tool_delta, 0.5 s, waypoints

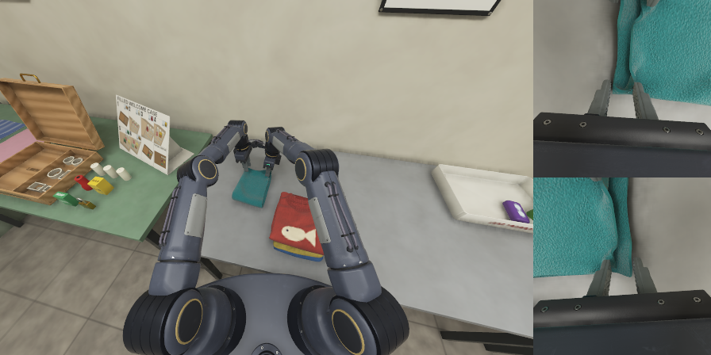R 9 671 600, -12 99 0, 23 2 97, 30. L -99 667 629, 11 99 -6, -23 -3 -97, 31. Base. Head 0 50. Camera 710, 0 77 64, 100 0 0

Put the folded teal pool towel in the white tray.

R504509469489500499504 L504492469510500501504 B500500500 E500499
